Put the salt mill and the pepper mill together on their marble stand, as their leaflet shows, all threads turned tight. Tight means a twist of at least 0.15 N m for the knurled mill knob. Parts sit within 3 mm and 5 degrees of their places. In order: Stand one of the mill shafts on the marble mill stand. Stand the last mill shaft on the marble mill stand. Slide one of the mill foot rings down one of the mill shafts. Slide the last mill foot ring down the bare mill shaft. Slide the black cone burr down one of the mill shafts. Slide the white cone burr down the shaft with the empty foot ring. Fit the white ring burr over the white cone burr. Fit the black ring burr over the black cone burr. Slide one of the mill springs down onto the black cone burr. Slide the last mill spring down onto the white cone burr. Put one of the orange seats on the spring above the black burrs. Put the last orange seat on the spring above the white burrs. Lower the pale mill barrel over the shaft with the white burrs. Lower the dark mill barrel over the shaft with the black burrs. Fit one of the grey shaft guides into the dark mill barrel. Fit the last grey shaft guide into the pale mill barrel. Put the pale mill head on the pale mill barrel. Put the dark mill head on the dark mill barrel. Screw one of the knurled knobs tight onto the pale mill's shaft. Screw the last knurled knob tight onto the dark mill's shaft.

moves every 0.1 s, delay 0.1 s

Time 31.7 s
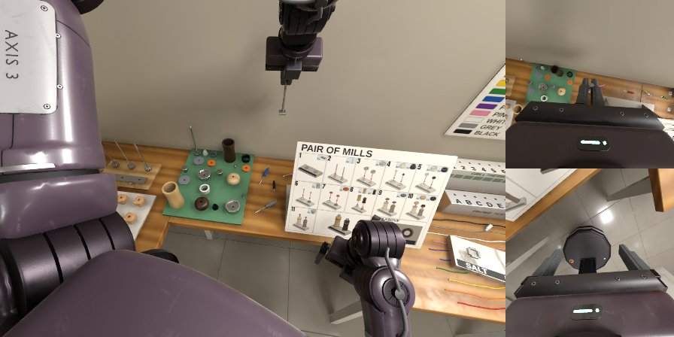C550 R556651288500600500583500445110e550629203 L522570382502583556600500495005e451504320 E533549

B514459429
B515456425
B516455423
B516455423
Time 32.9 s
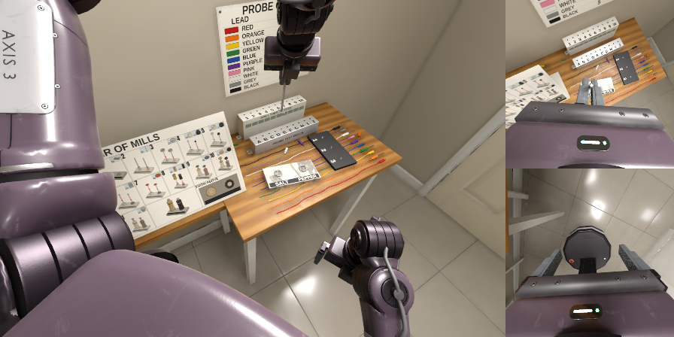C550 R555651288500600500583500445110e548629204 L521570382502583556600501495005e449504321 E533549

B504491484
hold
hold
hold
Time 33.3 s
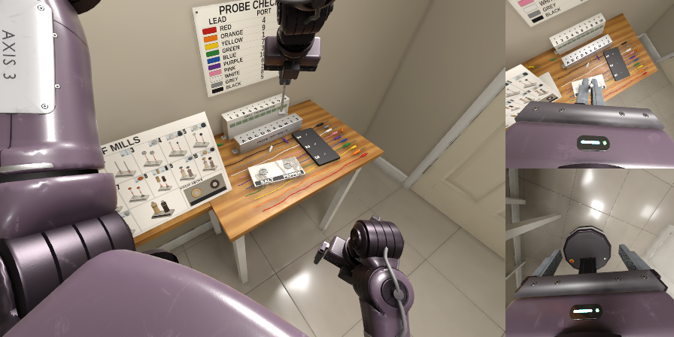C550 R555651288500600500583500445110e549629204 L521570382502583556600500495005e449504321 E533549

hold
hold
hold
hold
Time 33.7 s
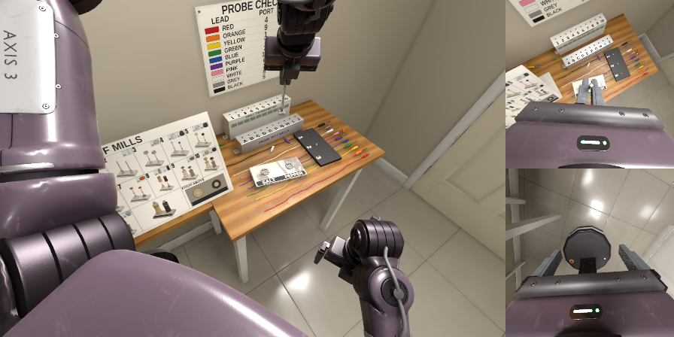C550 R556651288500600500583500445110e549629204 L521570382502583556600500495005e450504321 E533549

hold
hold
hold
L503505502500499500500
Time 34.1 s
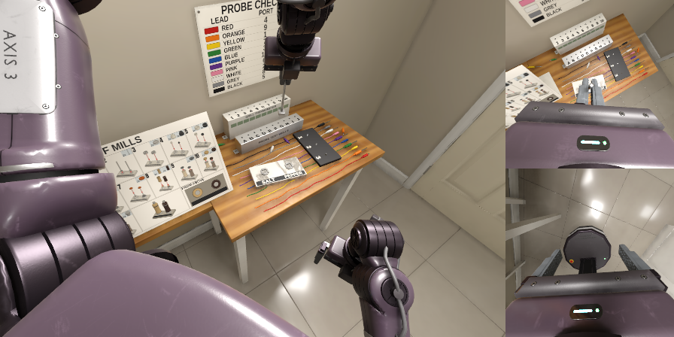C550 R556651288500600500583500445110e549629204 L521570382502583556600500495005e450504321 E533549

L508512506
L513522512500497500500
L517531516501496500500
L519538518501496500500
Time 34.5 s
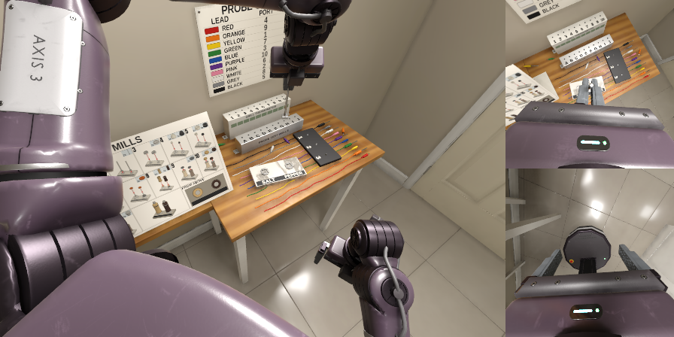C550 R556651288500600500583500445110e549629204 L526580388500583556600500500005e458509325 E533549

L520541518501495500500
L518544515500494500500
L516546511500494499500e535527508
L514548506501494499500e529532508
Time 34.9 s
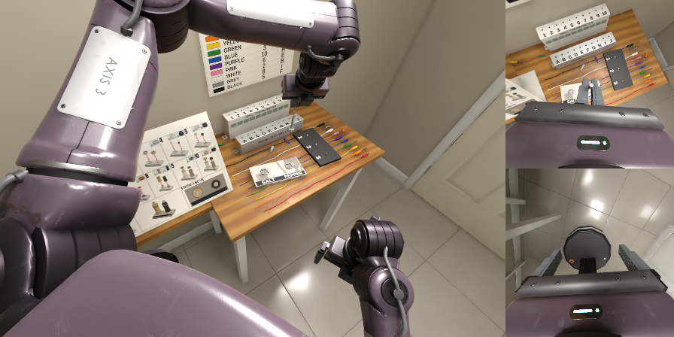C550 R555651288500600500583500445110e549629204 L534600395495583555600500509005e473519329 E533549

L511549501501494500500e525540510
L507551496500494500500e519542509
L504549493500494500500e517537505
L501545489501495500500
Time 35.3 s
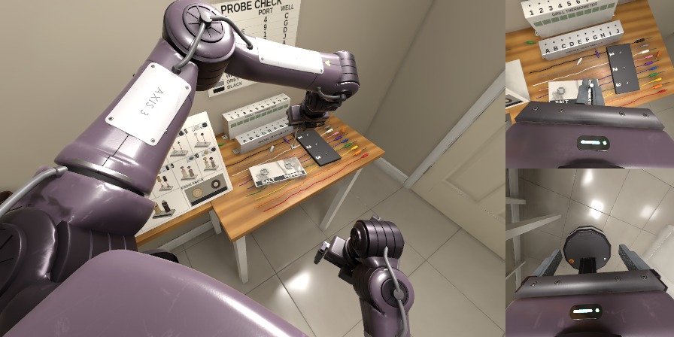C550 R555651288500600500583500445110e549629203 L538623395490583555598501518005e481536332 E533549

L499538486501495499500
L498528488500496499500
L498518492500498500500
L499511495
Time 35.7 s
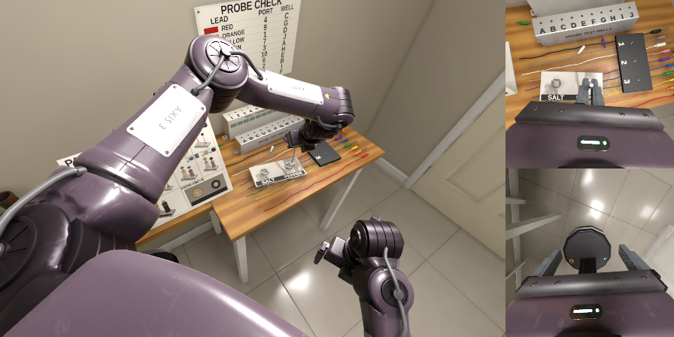C550 R555651288500600500583500445110e549629204 L537636390487583555597500524005e484544333 E533549

L500506497
hold
L499499498
hold
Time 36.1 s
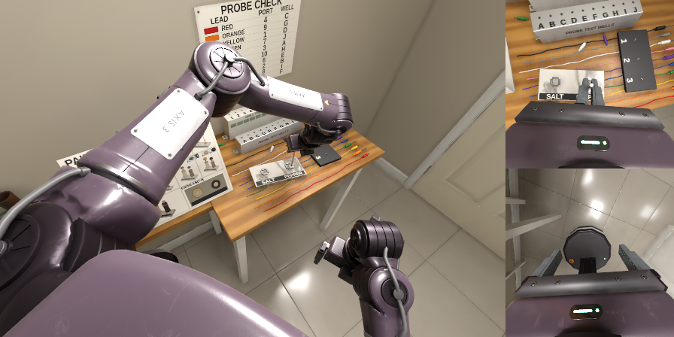C550 R555651288500600500583500445110e549629204 L537638390487583555597500523005e485545333 E533549

L499499499500499500500
L500499499
hold
hold
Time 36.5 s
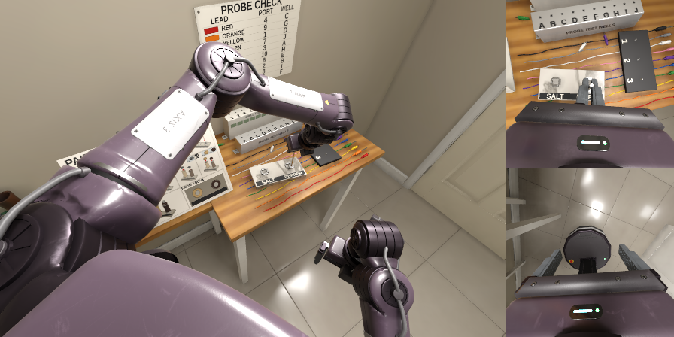C550 R555651288500600500583500445110e549629204 L538638390486583554597500524005e485545333 E533549

hold
hold
hold
L499498499
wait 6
L499499500
L499500501
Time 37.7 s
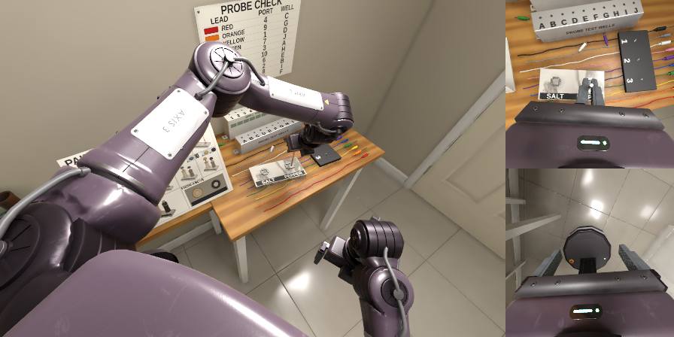C550 R555651288500600500583500445110e549629204 L537638390486583554597500524005e485545333 E533549

L498501502e499508501
L498501503500501500500e497509502
L498500504
L499500504
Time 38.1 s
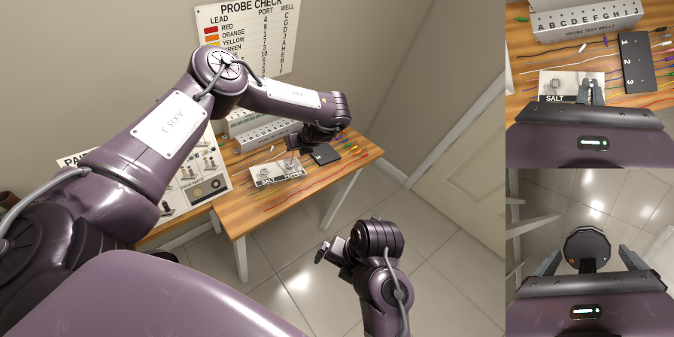C550 R555651288500600500583500445110e549629204 L537638392487583554597500524005e484546333 E533549

L499501503
L498501503
L498501503
L498501503
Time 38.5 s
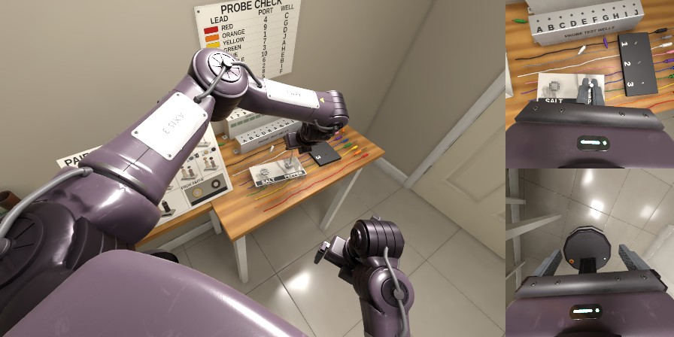C550 R555651288500600500583500445110e549629204 L536639394487583554597500523005e484547333 E533549

L499502502
L499502501
L499503500
L499504499
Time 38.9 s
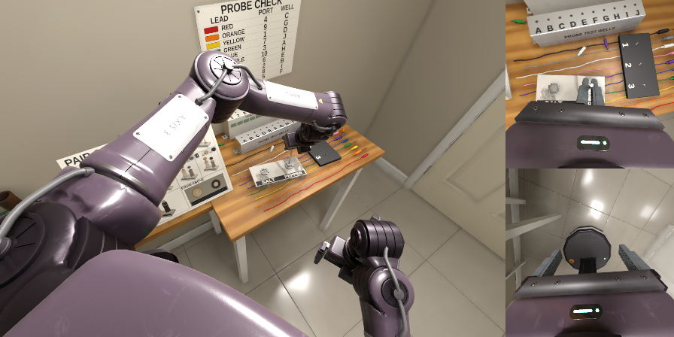C550 R555651288500600500583500445110e549629204 L536641395487583554597500524005e484549333 E533549

L500504499
L500503499
L499502498
hold
